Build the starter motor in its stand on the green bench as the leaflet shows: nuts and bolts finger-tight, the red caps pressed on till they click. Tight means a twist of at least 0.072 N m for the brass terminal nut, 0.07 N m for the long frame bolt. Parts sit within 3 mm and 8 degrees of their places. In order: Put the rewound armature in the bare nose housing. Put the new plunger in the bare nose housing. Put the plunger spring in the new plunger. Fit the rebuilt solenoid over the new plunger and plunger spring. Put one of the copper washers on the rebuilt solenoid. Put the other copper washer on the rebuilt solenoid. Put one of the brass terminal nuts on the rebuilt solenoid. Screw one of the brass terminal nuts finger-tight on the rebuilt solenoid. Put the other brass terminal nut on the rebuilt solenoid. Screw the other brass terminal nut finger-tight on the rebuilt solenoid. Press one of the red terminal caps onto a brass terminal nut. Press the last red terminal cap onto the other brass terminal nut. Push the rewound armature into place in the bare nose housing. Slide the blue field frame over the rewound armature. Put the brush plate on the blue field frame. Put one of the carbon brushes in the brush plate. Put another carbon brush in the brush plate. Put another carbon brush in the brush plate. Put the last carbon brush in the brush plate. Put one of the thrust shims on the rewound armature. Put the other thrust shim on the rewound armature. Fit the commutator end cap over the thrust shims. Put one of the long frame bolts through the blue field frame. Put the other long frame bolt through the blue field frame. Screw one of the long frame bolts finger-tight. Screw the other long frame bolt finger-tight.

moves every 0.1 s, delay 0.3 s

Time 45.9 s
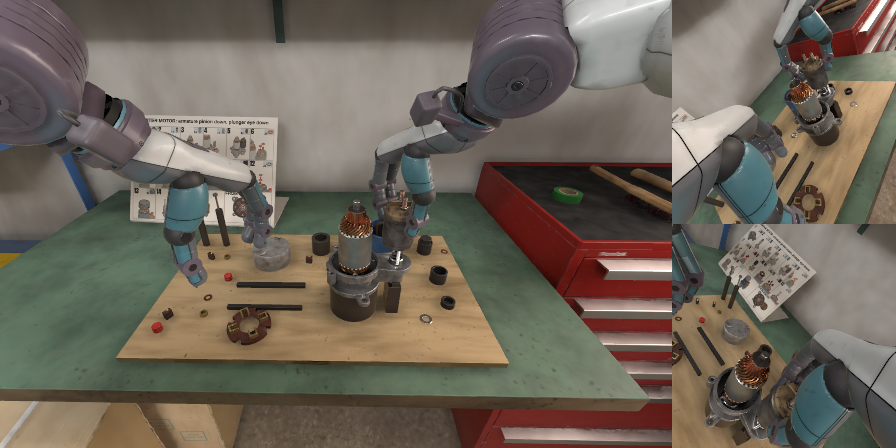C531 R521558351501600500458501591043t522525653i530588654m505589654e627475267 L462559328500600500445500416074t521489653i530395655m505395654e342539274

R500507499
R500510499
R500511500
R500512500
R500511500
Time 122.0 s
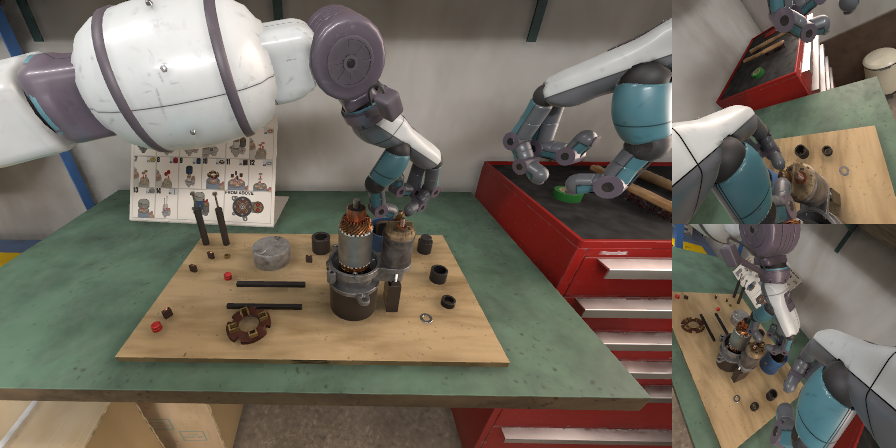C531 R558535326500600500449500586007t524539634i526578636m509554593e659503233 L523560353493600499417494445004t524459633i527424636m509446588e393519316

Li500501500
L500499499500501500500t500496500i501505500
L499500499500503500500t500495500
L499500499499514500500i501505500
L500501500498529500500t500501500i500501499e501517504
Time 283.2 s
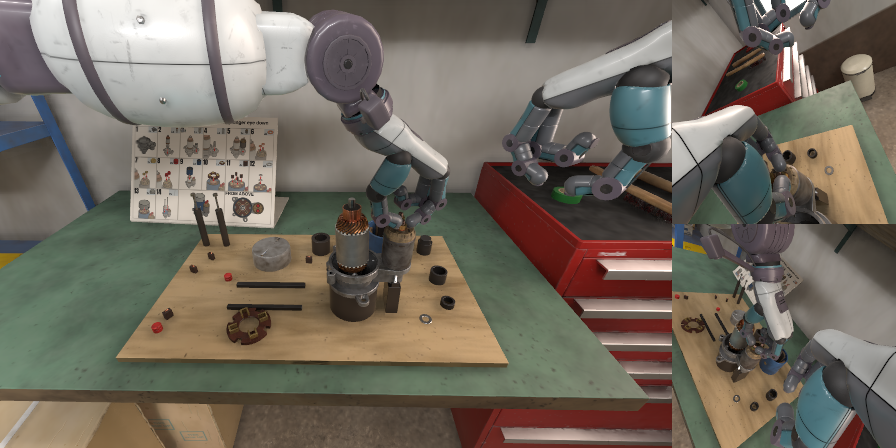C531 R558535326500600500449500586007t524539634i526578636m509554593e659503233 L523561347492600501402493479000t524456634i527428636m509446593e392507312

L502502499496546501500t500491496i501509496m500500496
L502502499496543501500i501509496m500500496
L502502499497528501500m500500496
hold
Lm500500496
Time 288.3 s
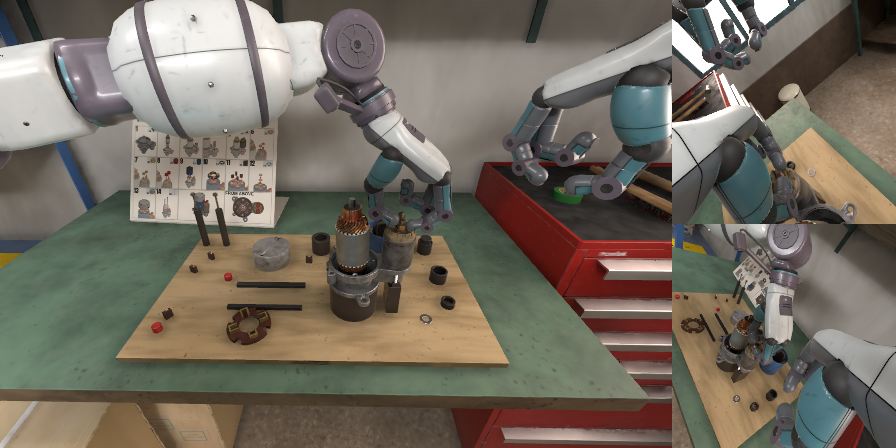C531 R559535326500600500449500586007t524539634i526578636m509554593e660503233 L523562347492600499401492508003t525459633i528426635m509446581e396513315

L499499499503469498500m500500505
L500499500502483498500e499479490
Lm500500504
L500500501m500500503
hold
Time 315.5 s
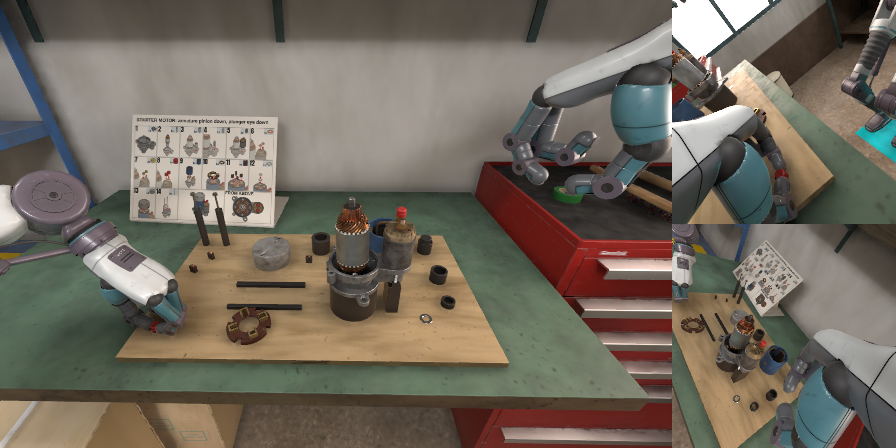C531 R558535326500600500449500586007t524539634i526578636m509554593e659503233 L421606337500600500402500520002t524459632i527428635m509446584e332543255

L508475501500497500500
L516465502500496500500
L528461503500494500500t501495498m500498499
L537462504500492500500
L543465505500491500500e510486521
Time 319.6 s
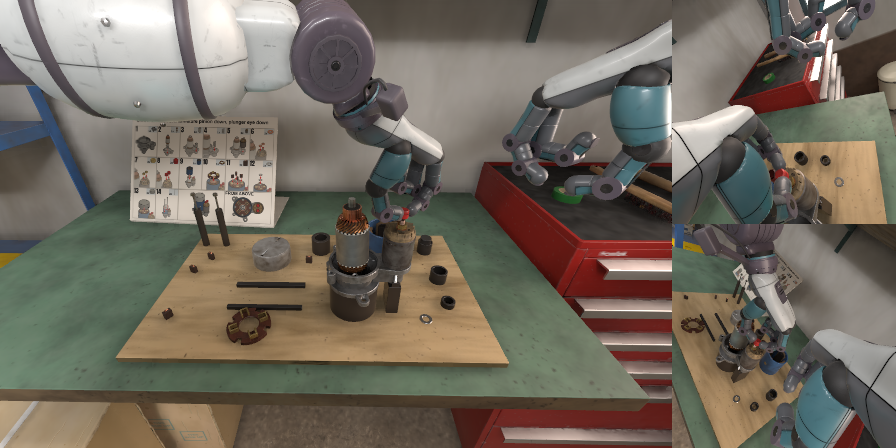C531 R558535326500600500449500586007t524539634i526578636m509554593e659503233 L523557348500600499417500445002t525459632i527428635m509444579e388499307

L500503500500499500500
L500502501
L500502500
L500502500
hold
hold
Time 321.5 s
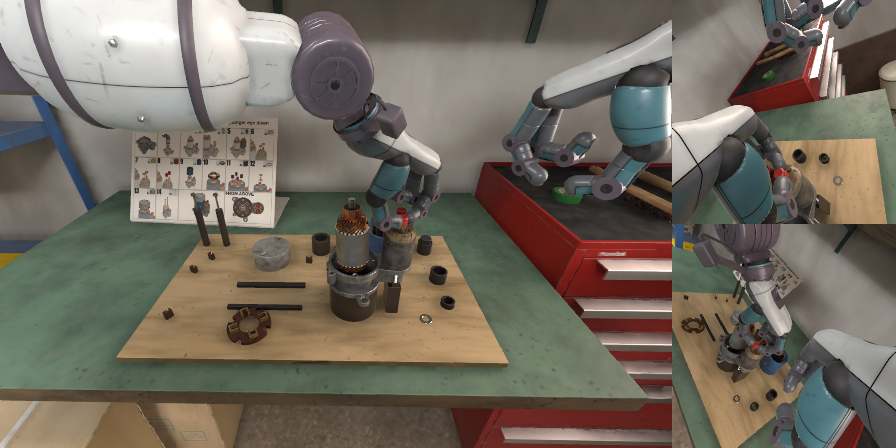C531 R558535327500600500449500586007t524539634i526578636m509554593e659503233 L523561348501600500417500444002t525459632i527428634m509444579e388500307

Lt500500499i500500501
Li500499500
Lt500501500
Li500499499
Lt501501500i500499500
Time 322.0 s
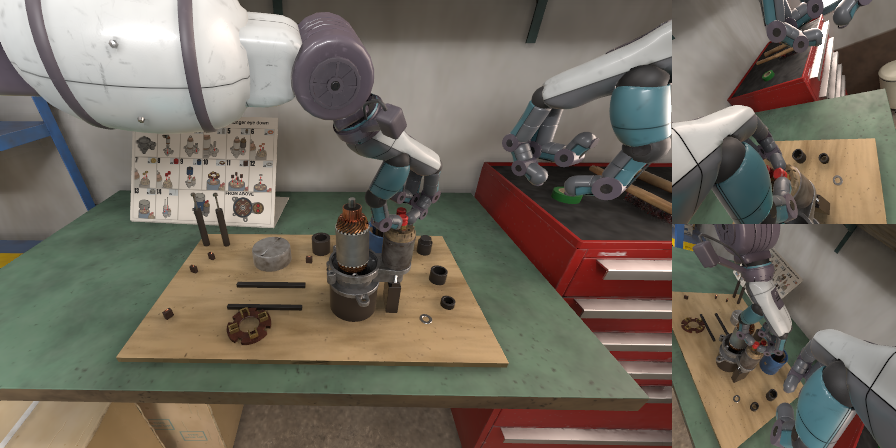C531 R558535327500600500449500586007t524539634i526578636m509554593e659503233 L523561348500600499417500444004t524460632i527427635m509444579e388500307

Lt500504500i499496500
Lt500505500i499495500
Lt500503500
Lt500499500i500497501
L500496500
L500488500501499500500
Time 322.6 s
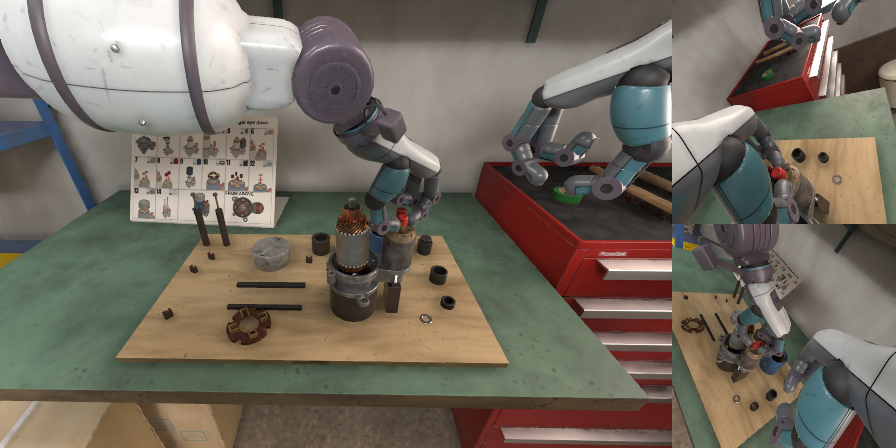C531 R558535326500600500449500586007t524539634i526578636m509554593e659503233 L523562348500600500417500444010t525464632i527423633m509444579e388500307

L500480500i500498500m500501503
L500474500t500500501i500499501m500502508
L500478500i499499501m500502509e501491496
L500489500t499501501m500501509e501493497
Lm500500506
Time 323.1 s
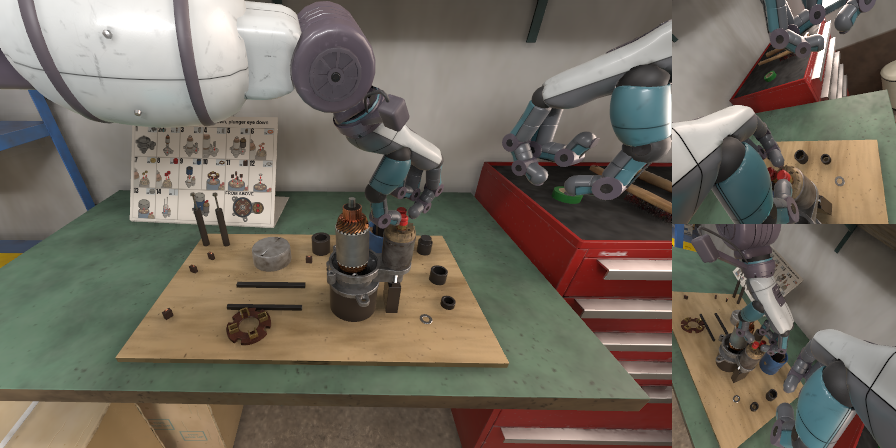C531 R558535326500600500449500586007t524539634i526578636m509554593e659503232 L523556348500600501417501444010t525463632i527421634m509444580e388498306

L500500500
Lm500499502
L495498501t500504500i499497500
L487496504500498500500t500506501i499494500m500500501
L475493507500494500500
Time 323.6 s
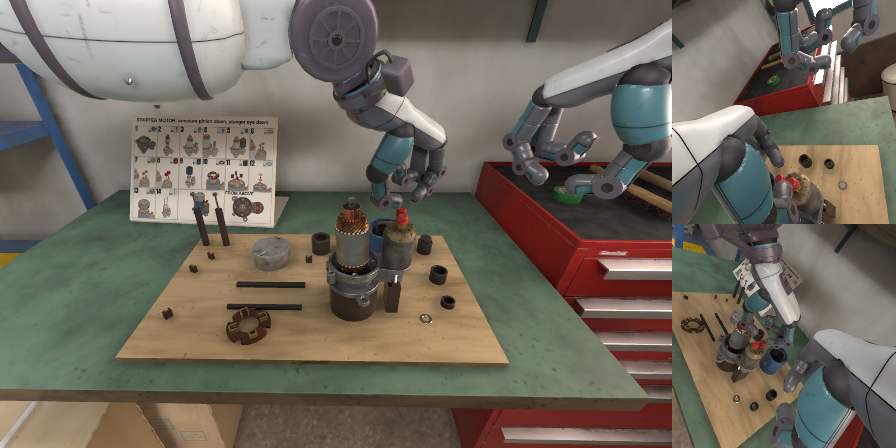C531 R558535326500600500449500586007t524539634i526578636m509554593e659503232 L523552348500600500417500444010t524463633i526420635m509446592e389496305

L464490510499491500500e475506487
L461491510499490500500t500501500e472513488
L465496509500491500500
L475505507500494501500
L487512504500497501500
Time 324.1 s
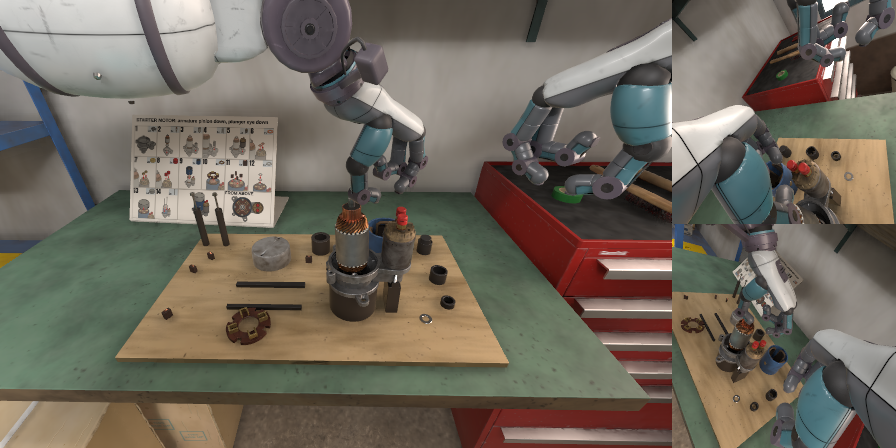C531 R558535326500600500449500586007t524539634i526578636m509554593e659503233 L512549351500600500423500436019t524469634i525414635m509446593e379499301

L497516501
L500516500
L500511500
hold
hold
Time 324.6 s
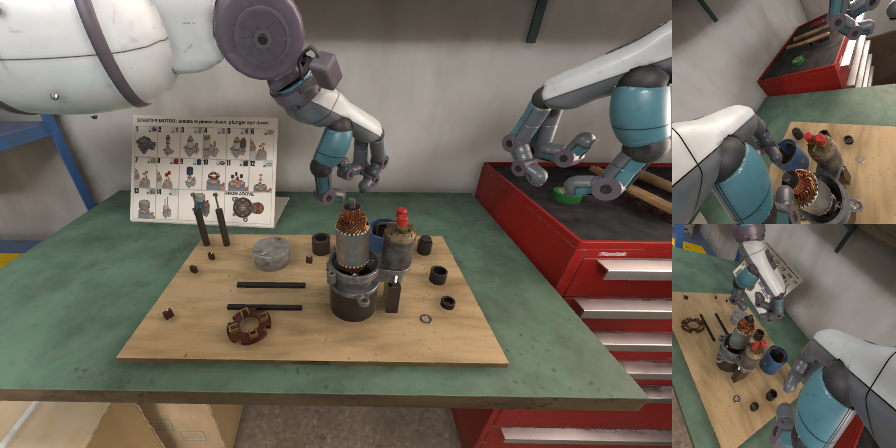C531 R558535327500600500449500586007t524539634i526578636m509554593e659503233 L503553353500600500428500431019t524469634i525414635m509446593e374503299

L500500500
hold
Lt500496500i500504500
Lt501495500i501505500
Li501505500
Lt500498500i501505500
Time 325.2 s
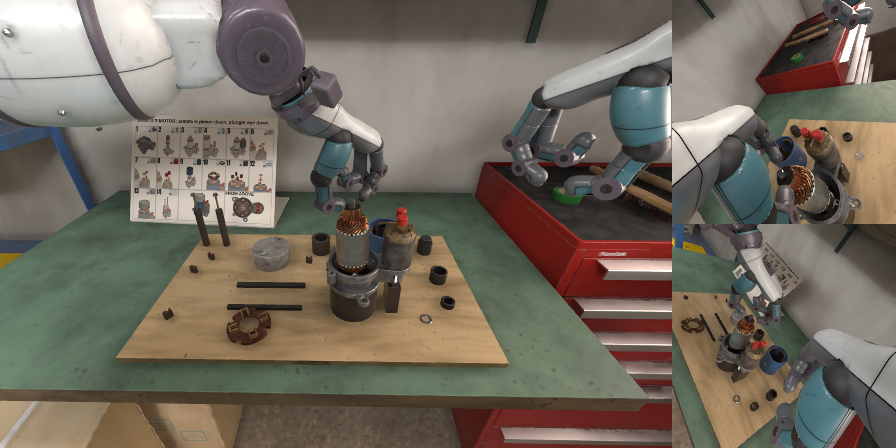C531 R558535327500600500449500586007t524539634i526578636m509554593e659503233 L503555353500600500428500431019t524469634i525414635m509446593e374504299

Lt500499500i501505500
Lt499499500i500505500
Lt500498500i500505500
Lt500497500i500505500
Lt500496500i501505500
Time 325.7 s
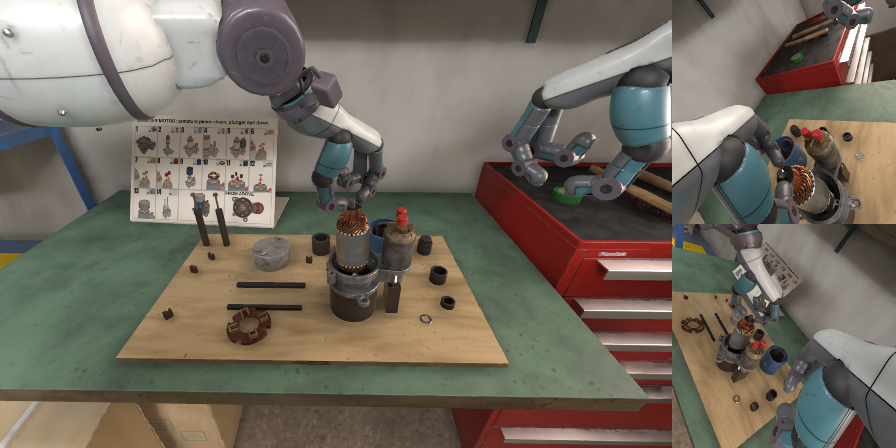C531 R558535327500600500449500586007t524539634i526578636m509554593e659503233 L503555353500600500428500431009t524464634i527423635m509446593e374504299

Lt500496500i501505500
Lt500496500i501505500
Lt500496500i500505500
Lt500500499i500501499
Lt500498498i500502498m500500498
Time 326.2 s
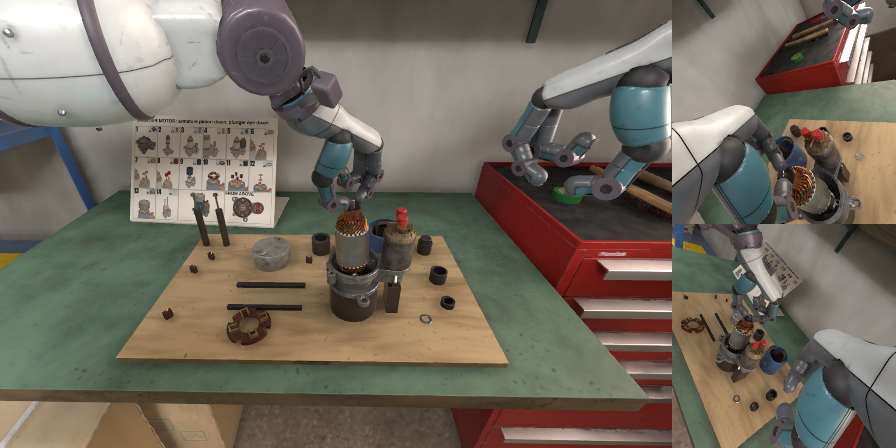C531 R558535327500600500449500586007t524539634i526578636m509554593e659503233 L503555353500600500428500431001t524459634i527430636m509446593e374504299

Lm500501496
Lt501496499i501503499
Lm500500496
Lt500497499m500500496
Lm500500496
L501500499m500500497
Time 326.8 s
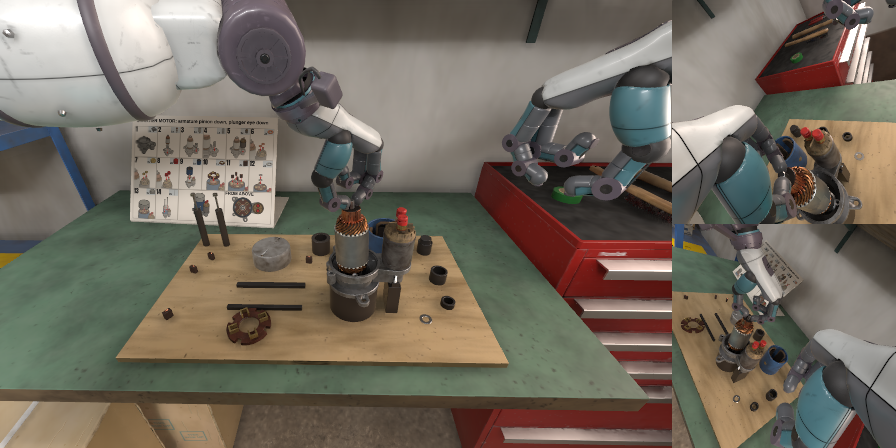C531 R558535327500600500449500586007t524539634i526578636m509554593e659503233 L503555353500600500428500431000t524458633i528432635m509447589e374504299

L502500498
L503500497
L504500497m500499499
L504500497
L503499497
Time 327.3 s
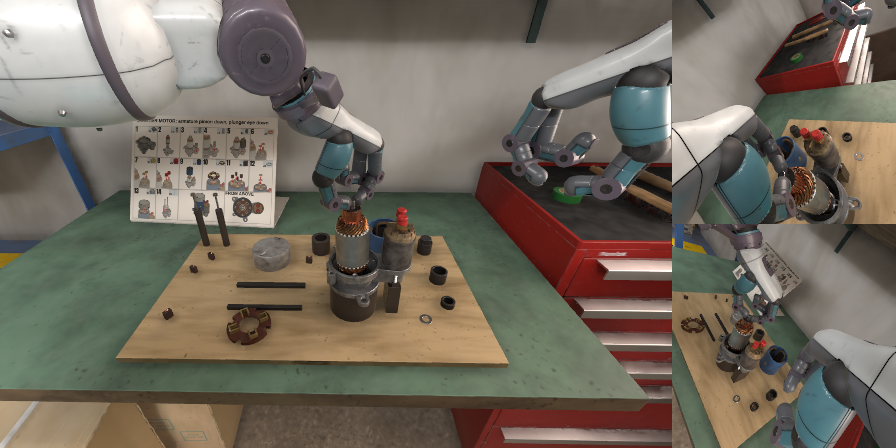C531 R558535327500600500449500586007t524539634i526578636m509554593e659503233 L503555353500600500428500431000t524458633i528432636m509446584e374504299

L502499497
hold
hold
hold
hold
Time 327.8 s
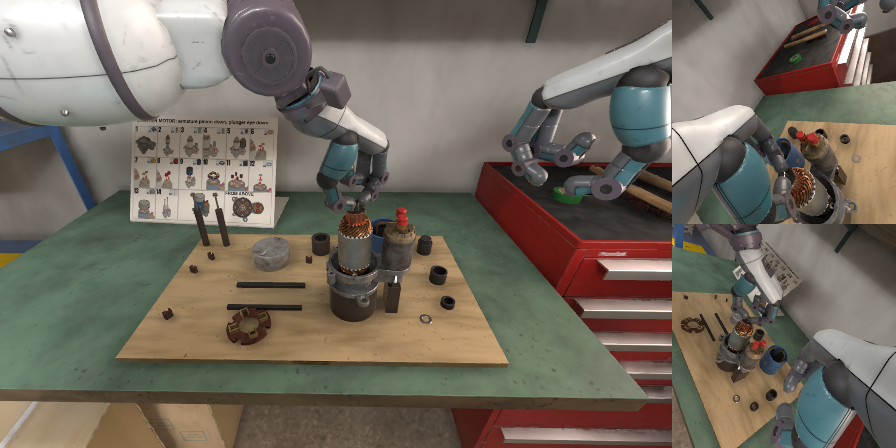C531 R558535327500600500449500586007t524539634i526578636m509554593e659503233 L505555351500600500428500431000t524458633i528431636m509445583e375503300

hold
hold
L501499499500499500500
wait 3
Lt500499499i500502499
Lt501500500i500501500
Lt500501500i500499500
hold
Lt500501500i500498500
Lt500502500
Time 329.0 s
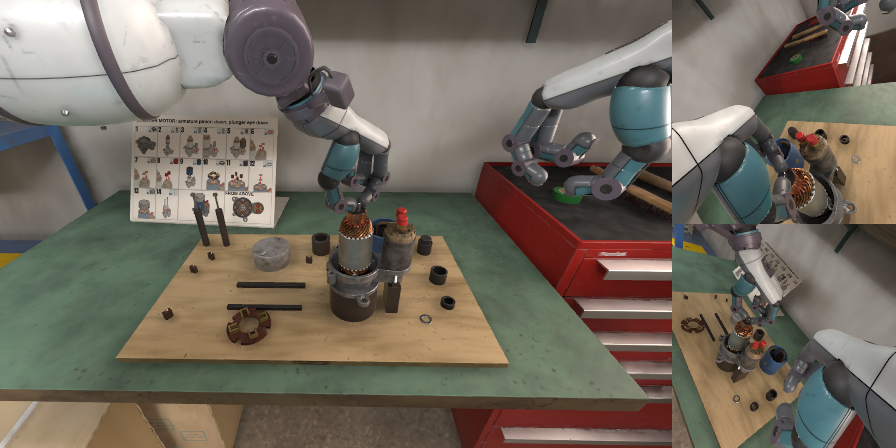C531 R558535327500600500449500586007t524539634i526578636m509554593e659503233 L505555351500600500428500430001t524459634i528430636m509445583e375503300

Lt500505500i499495500
Lt500508500i499490499m500501505
Lt500509500i498488499m500500507
Li498491499m500500507
Lt500502500i499495500m500500505
hold
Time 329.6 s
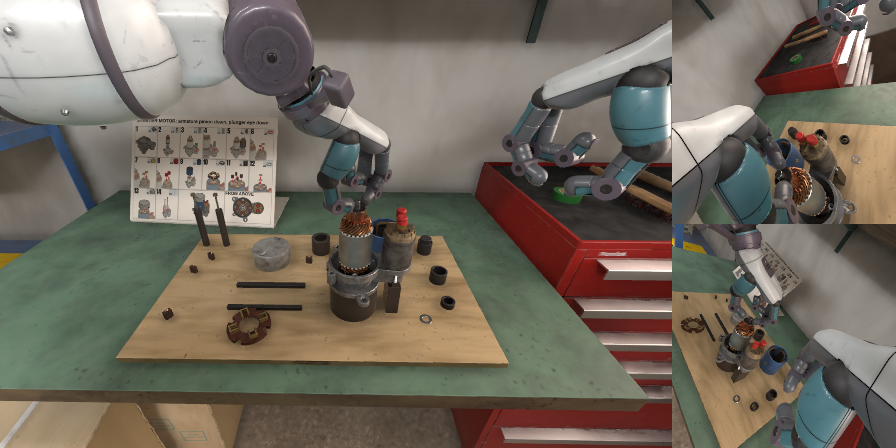C531 R558535327500600500449500586007t524539634i526578636m509554593e659503233 L505555351500600500428500430013t524467633i527420635m509446588e375503300

L500497500t500499500
L500492500e500493497
L500486500
L500481500
L500483500
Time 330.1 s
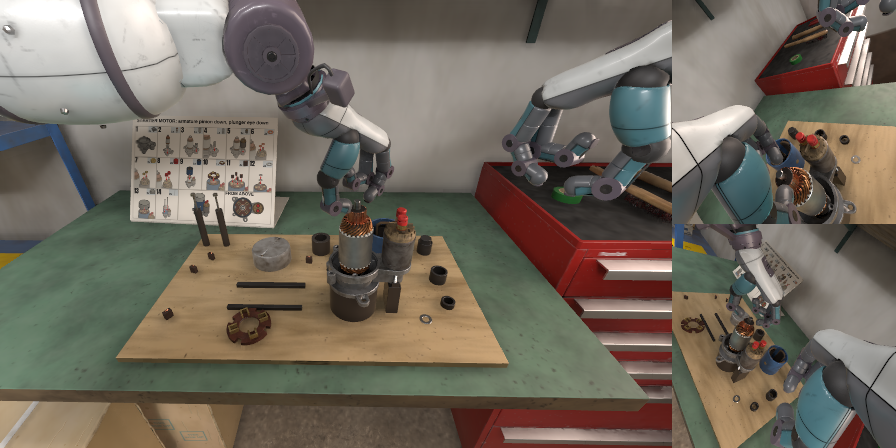C531 R558535326500600500449500586007t524539634i526578636m509554593e659503232 L505553351500600500428500430017t524469633i526416635m509446592e375502299

L500490500
hold
hold
hold
L500500500
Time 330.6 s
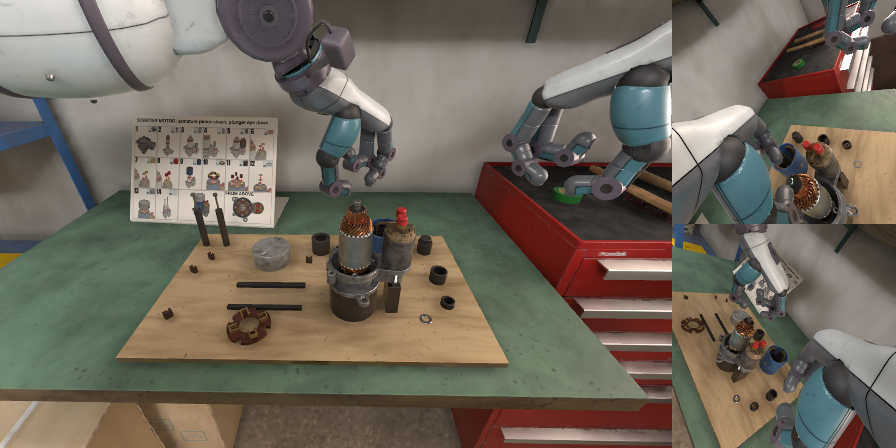C531 R558535327500600500449500586007t524539634i526578636m509554593e659503233 L505547351500600500428500430017t524469633i526416635m509446592e376499299

hold
Lt501500501i500498502m500500501
Lt501507510i499489512m499498514
Lt501523519i500473519m498486539
Lt501537517i502465515m497452556
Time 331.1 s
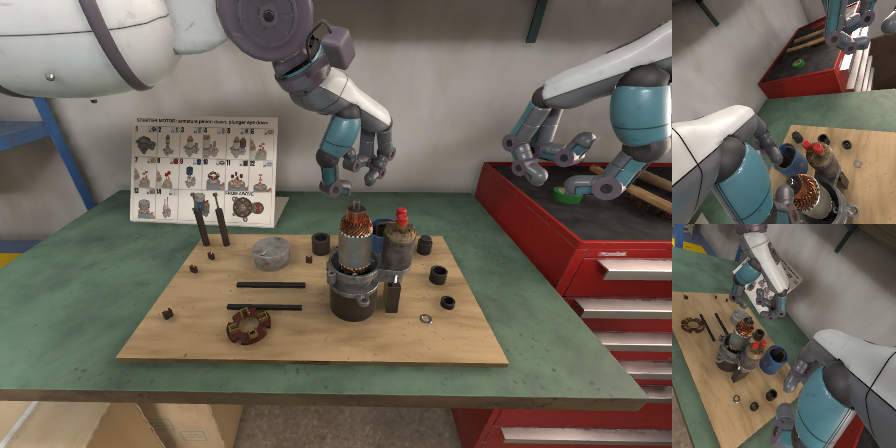C531 R558535326500600500449500586007t524539634i526578636m509554593e659503233 L505547351500600500428500430018t524469634i525415636m509446593e376499299

Lt500535508i505470505m498429544
Lt497522500i505486500m499440520
Lt496509498i503493499m500472502
Lt497503499m500490499
Lm500496500
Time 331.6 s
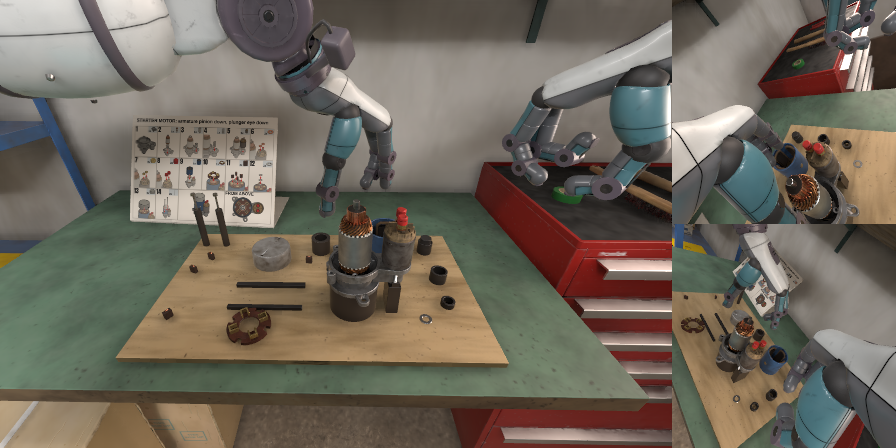C531 R558535326500600500449500586007t524539634i526578636m509554593e659503233 L505547351500600500428500430114t524511653i529373654m506380655e376499299

hold
hold
L502492504500502500500t500497501i500504501m500505500
L505486510500505500500t500496501i500505501
L512488521500508500500t500496501i500504500m500505500e515501511
L518498532500510500500t500496501i500499499m500504500e523507519
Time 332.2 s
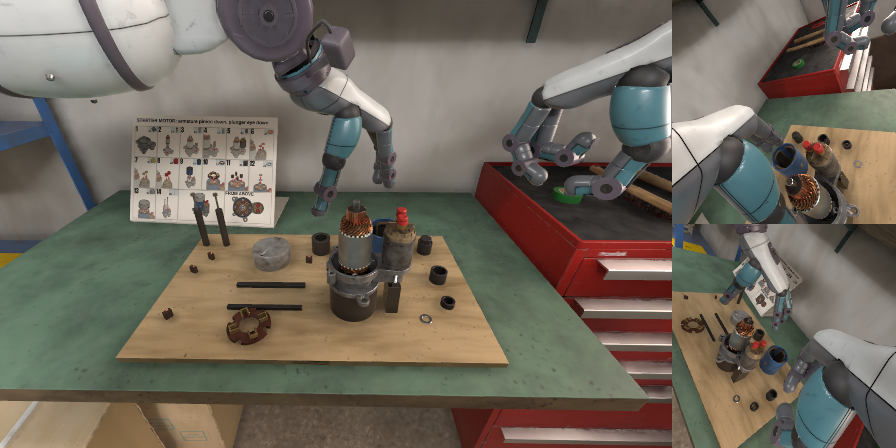C531 R558535326500600500449500586007t524539634i526578636m509554593e659503233 L505546351500600500428500431119t521513652i530373654m506371654e376499299

L522508541500513500500t500496500i500496498e528515525
L524516543500516500500i500495498m500502500e531522528
L522524542500517500500t500498500i500492498e531528528
L521528538500518500500t500496501i500495498m500502500e532532527
L517535533501517500500t499500500i500494498m500501500e527535523
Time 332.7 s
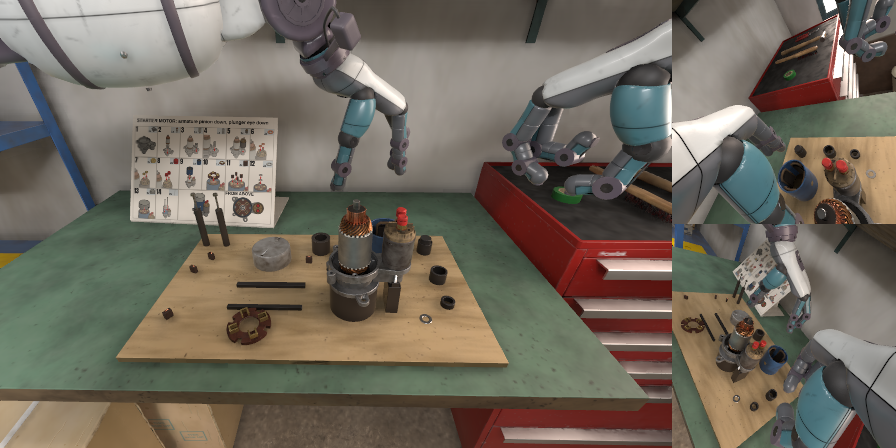C531 R558535326500600500449500586007t524539634i526578636m509554593e659503233 L514546367499600499415499447106t522506653i529382657m506377654e388504309

L515543527501517500500t500501500i500500499e525535520
L510547520501515499500e518537516
L507548513500513499500i500502500e512536511
L502543506500509500500e506530507
L501531502501506500500e502517503
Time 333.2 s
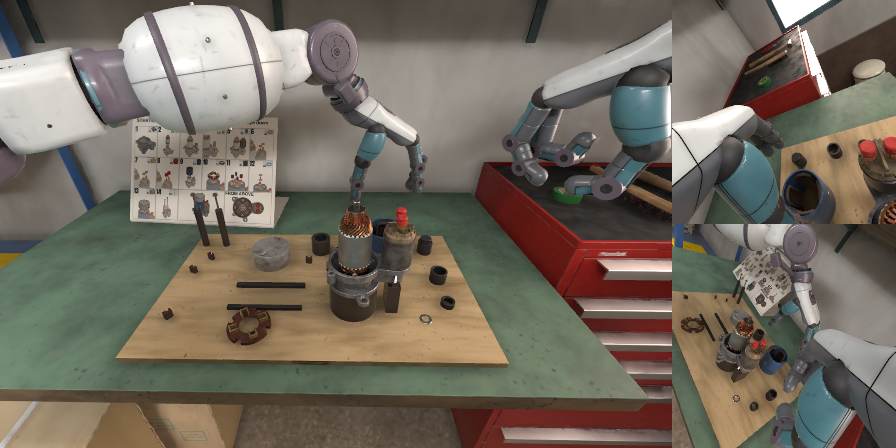C531 R558535327500600500449500586007t524539634i526578636m509554593e659503233 L523565383500600499403500475107t521506653i529377655m506379654e402522320

L500518499
L500505500
L500501499500500500500
hold
L501502500
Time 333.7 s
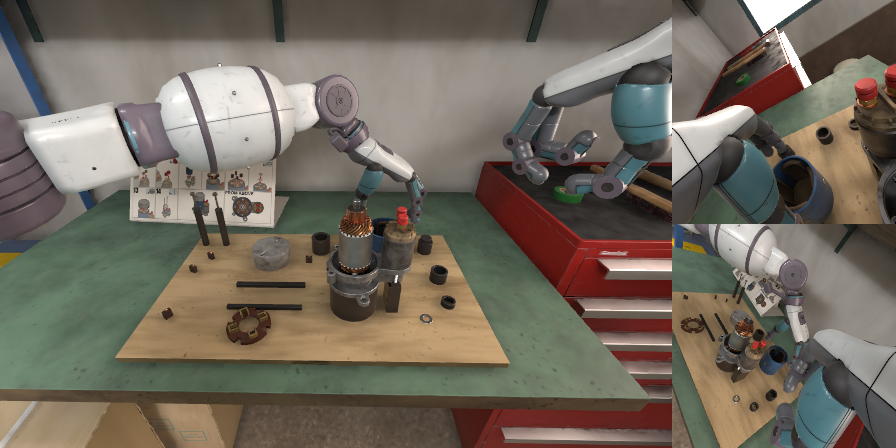C531 R558535326500600500449500586007t524539634i526578636m509554593e659503233 L524578384500600500401500485107t521506653i529378655m506379654e403530322

L501509501
L503519500
L503527500
L502529501
L501526501e499511500
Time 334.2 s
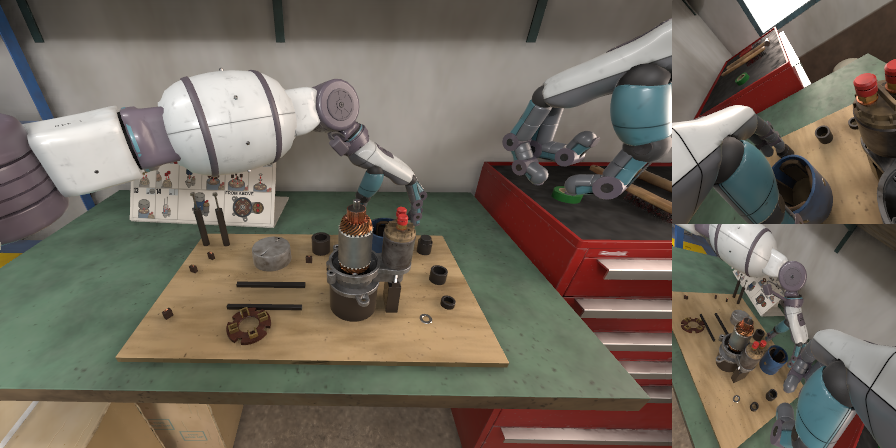C531 R558535326500600500449500586007t524539634i526578636m509554593e659503233 L524582384500600500401500485107t521506653i529378655m506379654e404532322

L501523500e501508501
L500515500
L500511500
hold
hold
